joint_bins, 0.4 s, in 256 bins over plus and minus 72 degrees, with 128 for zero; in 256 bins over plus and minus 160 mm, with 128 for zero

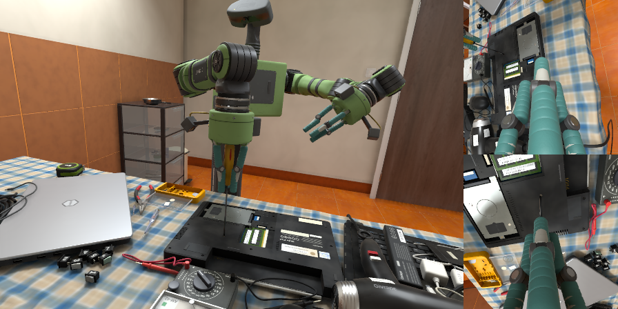R joints 83 33 -66 38 70 -98 -68, 609 -375 142, 1 -1 -100, 94 -35 1, 13. L joints 81 3 -64 43 -65 86 94, 540 -96 222, -28 -73 -62, -85 49 -18, 24. Torso joints 648. Camera 1033 -599 340, -85 46 -27, 46 89 6

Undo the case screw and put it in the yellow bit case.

129 133 129 141 128 123 124 0 128 128 128 128 128 128 128 60 128
